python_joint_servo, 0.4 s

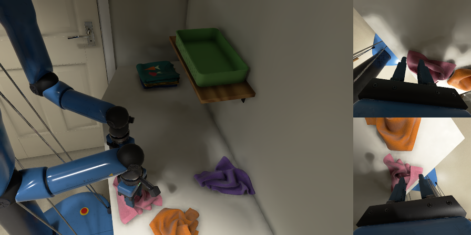R joints -2 -15 114 0 -99 -138, 341 -204 937, 0 0 -100, -64 -76 0, 36. L joints -43 -4 98 0 -94 -92, 328 -9 907, 1 0 -100, 71 -71 1, 31. Torso joints 842. Base. Camera 303 -659 1759, 24 68 -70, 96 -27 7
right.servo_j([-0.039, -0.262, 1.995, 0.004, -1.736, -2.402])
right.gripper.move(0.036)
left.servo_j([-0.743, -0.064, 1.717, -0.004, -1.646, -1.612])
left.gripper.move(0.031)
torso.move(0.842)
base.move(0.000, 0.000, 0.000)

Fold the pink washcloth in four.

right.servo_j([-0.050, -0.238, 1.962, 0.004, -1.727, -2.284])
left.servo_j([-0.748, -0.061, 1.701, -0.005, -1.634, -1.469])
base.move(0.000, -0.001, 0.000)
